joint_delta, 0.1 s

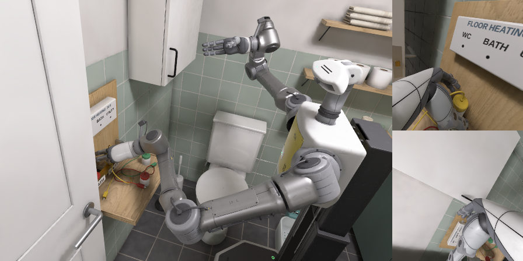R joints 68 73 0 128 -105 86 -31, 491 -175 565, 55 84 -5, 78 -53 -34, 104, tips 9 -10 133, 25 112 135, 7 113 135, -11 113 131. L joints 55 30 -58 90 2 -79 145, 820 101 121, 69 -39 -61, -50 -87 0, 72, tips 11 -7 134, 27 -95 135, 6 -95 135, -11 -44 70. Torso joints 735. Base. Camera 340 829 790, 15 -84 -53, -96 -25 13

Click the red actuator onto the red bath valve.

R500500500500500500500500 L502507493508505497506499t500500500i499501500m501500499r500500500 B500500500
